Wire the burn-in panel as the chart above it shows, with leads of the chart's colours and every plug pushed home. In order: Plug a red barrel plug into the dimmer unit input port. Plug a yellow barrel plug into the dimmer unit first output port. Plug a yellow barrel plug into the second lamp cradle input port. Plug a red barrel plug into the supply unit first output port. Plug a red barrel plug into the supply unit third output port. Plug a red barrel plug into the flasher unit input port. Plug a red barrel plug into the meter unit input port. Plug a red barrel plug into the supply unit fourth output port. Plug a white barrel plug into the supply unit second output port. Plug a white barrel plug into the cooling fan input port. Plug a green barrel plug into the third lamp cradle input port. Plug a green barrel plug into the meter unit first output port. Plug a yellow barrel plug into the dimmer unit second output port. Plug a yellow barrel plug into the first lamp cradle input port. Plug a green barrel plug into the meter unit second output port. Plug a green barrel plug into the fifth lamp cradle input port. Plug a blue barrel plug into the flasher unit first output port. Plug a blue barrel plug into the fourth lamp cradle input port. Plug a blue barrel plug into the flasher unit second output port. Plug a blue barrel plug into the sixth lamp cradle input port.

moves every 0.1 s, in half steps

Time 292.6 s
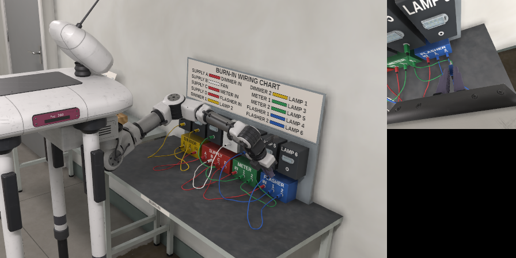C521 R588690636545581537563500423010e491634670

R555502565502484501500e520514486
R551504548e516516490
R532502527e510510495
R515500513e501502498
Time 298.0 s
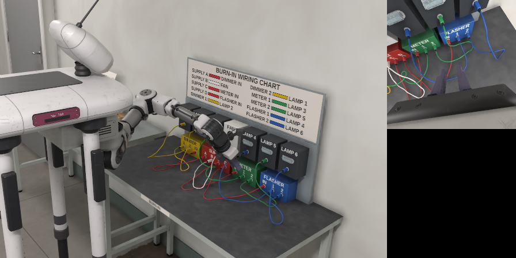C521 R553690650549581532555499417025e458637691

R396516558502512501500e361516534
R396514558502512501500e353520525
R397514557499512502500e348524513
R397514557499512502500e344528499
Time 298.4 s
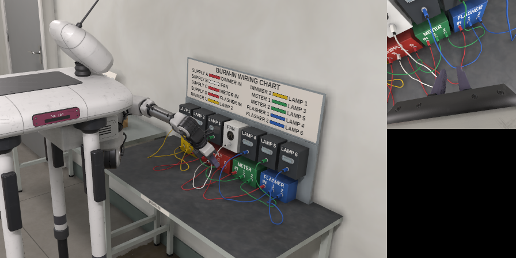C521 R532693661551581528548500412025e428641696

R395514556499512502500e338530484
R397514554500512500500e338532468
R397514554500512500500e343532451
R397514554500512500500
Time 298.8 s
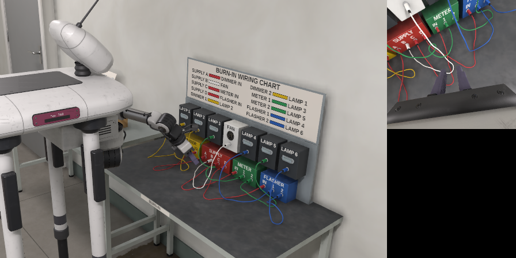C521 R511696672554581523540500408025e396647690

R395514556499512502500
R395514556499512502500
R404512552499512502500e389532411
R412512546500510500500e410526414
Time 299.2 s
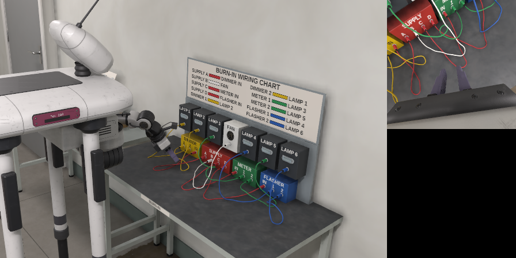C521 R491698683555581519533499405025e369655673

R429510537500508500500
R448506527500506500500
R470504517
hold
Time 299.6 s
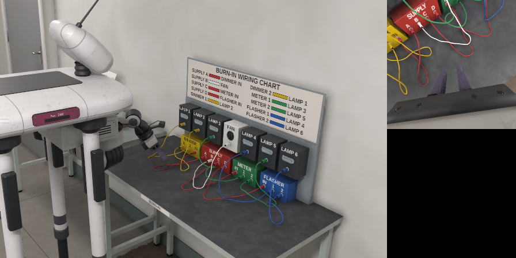C521 R479700689556581516528499404025e358660662

hold
R500500500
hold
hold
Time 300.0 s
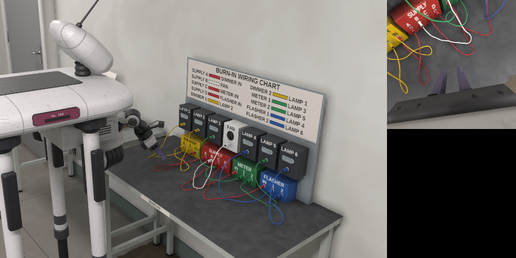C521 R479700689556581516529500404025e358660662

hold
hold
hold
hold
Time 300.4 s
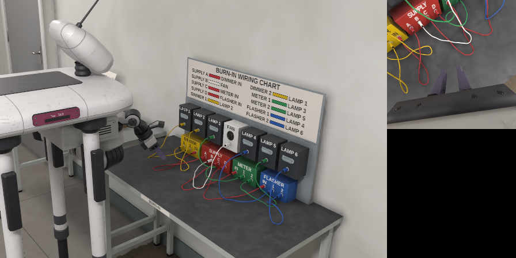C521 R479700689556581516529500404025e358660662

done
